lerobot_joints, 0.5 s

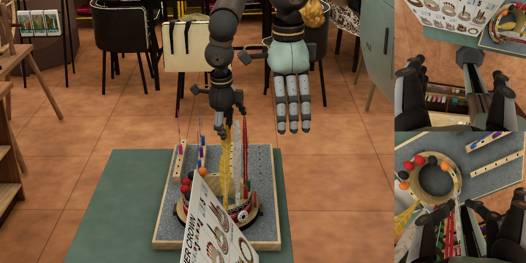R joints 110 28 -124 110 -67 11 -78, 479 -174 1022, -5 -8 -100, -42 -90 10, 18, tips 0 -19 145, 23 98 133, 0 17 147, -23 96 134. L joints 151 44 -121 131 -75 41 -100, 387 215 1258, 0 0 -100, 0 -100 0, 126, tips 0 76 145, 23 -74 147, 0 -74 147, -23 -74 147. Torso joints 846. Base. Camera 589 1218 1727, -2 -89 -45, -100 5 -5
{"right_j1.pos": 110.5, "right_j2.pos": 28.2, "right_j3.pos": -123.6, "right_j4.pos": 109.6, "right_j5.pos": -67.5, "right_j6.pos": 11.0, "right_j7.pos": -77.7, "right_grip.pos": 14, "right_thumb_x.pos": 0.0, "right_thumb_y.pos": -18.9, "right_thumb_z.pos": 145.1, "right_index_x.pos": 23.0, "right_index_y.pos": 98.0, "right_index_z.pos": 133.2, "right_middle_x.pos": 0.0, "right_middle_y.pos": 16.7, "right_middle_z.pos": 146.7, "right_ring_x.pos": -23.0, "right_ring_y.pos": 96.3, "right_ring_z.pos": 134.0, "left_j1.pos": 150.7, "left_j2.pos": 44.4, "left_j3.pos": -120.9, "left_j4.pos": 130.5, "left_j5.pos": -74.9, "left_j6.pos": 40.6, "left_j7.pos": -100.0, "left_grip.pos": 100, "left_thumb_x.pos": 0.0, "left_thumb_y.pos": 75.7, "left_thumb_z.pos": 144.9, "left_index_x.pos": 23.0, "left_index_y.pos": -74.0, "left_index_z.pos": 146.6, "left_middle_x.pos": 0.0, "left_middle_y.pos": -74.0, "left_middle_z.pos": 146.6, "left_ring_x.pos": -23.0, "left_ring_y.pos": -74.0, "left_ring_z.pos": 146.6, "t1.pos": 846.4, "forward.pos": 0.0, "left.pos": 0.0, "turn_left.pos": 0.0}

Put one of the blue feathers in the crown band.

{"right_j1.pos": 114.7, "right_j2.pos": 29.9, "right_j3.pos": -120.7, "right_j4.pos": 111.4, "right_j5.pos": -70.9, "right_j6.pos": 15.0, "right_j7.pos": -74.1, "right_grip.pos": 22, "right_thumb_x.pos": 0.0, "right_thumb_y.pos": -23.7, "right_thumb_z.pos": 145.1, "right_index_x.pos": 23.0, "right_index_y.pos": 102.3, "right_index_z.pos": 129.2, "right_middle_x.pos": 0.0, "right_middle_y.pos": 22.4, "right_middle_z.pos": 146.6, "right_ring_x.pos": -23.0, "right_ring_y.pos": 102.7, "right_ring_z.pos": 129.4, "left_j1.pos": 150.7, "left_j2.pos": 44.4, "left_j3.pos": -120.8, "left_j4.pos": 130.6, "left_j5.pos": -74.8, "left_j6.pos": 40.5, "left_j7.pos": -99.9, "left_grip.pos": 100, "left_thumb_x.pos": 0.0, "left_thumb_y.pos": 75.7, "left_thumb_z.pos": 144.9, "left_index_x.pos": 23.0, "left_index_y.pos": -74.0, "left_index_z.pos": 146.6, "left_middle_x.pos": 0.0, "left_middle_y.pos": -74.0, "left_middle_z.pos": 146.6, "left_ring_x.pos": -23.0, "left_ring_y.pos": -74.0, "left_ring_z.pos": 146.6, "t1.pos": 846.4, "forward.pos": 0.0, "left.pos": -0.1, "turn_left.pos": 0.0}
